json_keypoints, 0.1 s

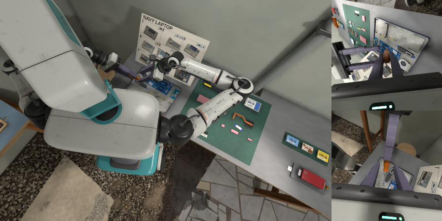R 379 -19 154, 0 70 -71, 100 0 0, 44. L 378 26 152, -1 -71 -71, 0 71 -71, 20. Base. Camera -73 -191 940, 33 1 -95, 12 -99 3
{"right": {"points": [379.1, -103.0, 239.4, 347.1, -18.5, 154.1, 411.2, -18.8, 153.9]}, "left": {"points": [378.7, 111.3, 236.5, 377.9, 40.6, 137.5, 378.0, 12.2, 165.8]}, "base": [0.0, 0.0, 0.000]}

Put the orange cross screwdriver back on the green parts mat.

{"right": {"points": [379.3, -87.8, 224.3, 347.5, -3.2, 139.1, 411.6, -3.5, 139.0]}, "left": {"points": [378.2, 111.7, 235.3, 377.5, 36.5, 140.7, 377.6, 15.8, 161.8]}, "base": [-0.1, 0.0, 0.000]}
